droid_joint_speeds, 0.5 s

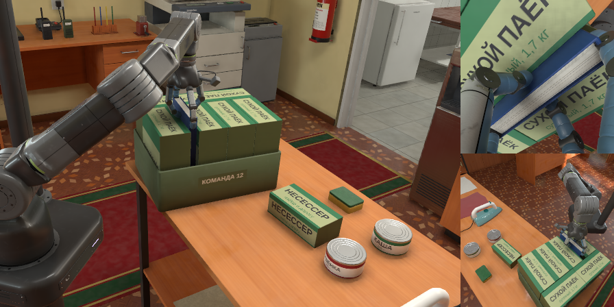R joints -16 51 87 79 129 -94 58, 251 472 267, -1 2 -100, -80 -60 0, 17, tips 0 -18 145, 76 0 148, 0 15 146, -76 0 147. Camera 618 -671 796, -17 86 -48, 97 22 6

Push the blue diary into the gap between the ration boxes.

[-0.01, 0.00, -0.01, -0.01, 0.00, -0.01, 0.00, 0.86, 0.000, -0.049, 0.027, 0.105, -0.006, 0.005, 0.001, 0.078, 0.053, -0.103, -0.008, 0.004]
